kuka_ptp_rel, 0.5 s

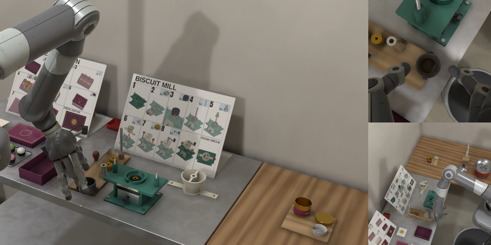R joints -1 73 32 111 89 -67 90, 528 133 80, 34 -34 -87, -71 -70 0, 73, tips 0 -49 176, 30 125 157, 0 47 178, -30 125 157. Torso joints 990. Base. Camera -401 -1051 1084, 68 56 -47, 66 -75 6

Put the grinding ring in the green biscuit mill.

PTP_REL {A1 0.14, A2 4.17, A3 -1.16, A4 -3.44, A5 -2.81, A6 0.38, A7 0.09}
GRIP(63.0)
SET_thumb({thumb_x 0.0, thumb_y 5.5, thumb_z 0.0})
SET_middle({middle_x 0.0, middle_y -5.4, middle_z 0.0})
